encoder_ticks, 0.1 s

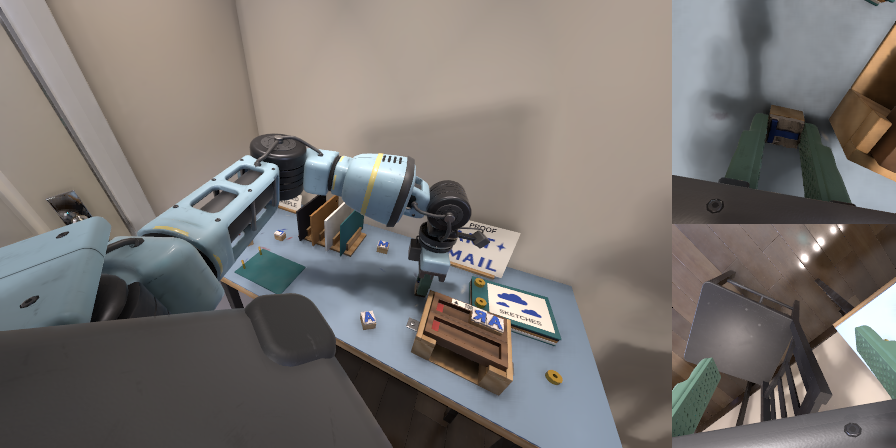R joints 159 43 -89 109 -53 106 -108, 388 -190 324, 0 0 -100, 0 100 0, 110. L joints 127 48 -105 97 -87 80 0, 538 279 30, 1 1 -100, -74 -67 -1, 26. Torso joints 373. Base. Head 57 35. Camera 174 74 452, 44 69 -57, 84 -54 0
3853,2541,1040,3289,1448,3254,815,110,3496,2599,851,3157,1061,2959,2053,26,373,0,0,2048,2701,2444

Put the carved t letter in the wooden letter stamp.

3853,2541,1040,3289,1448,3254,815,110,3499,2600,853,3158,1063,2963,2050,22,373,0,0,2048,2700,2445
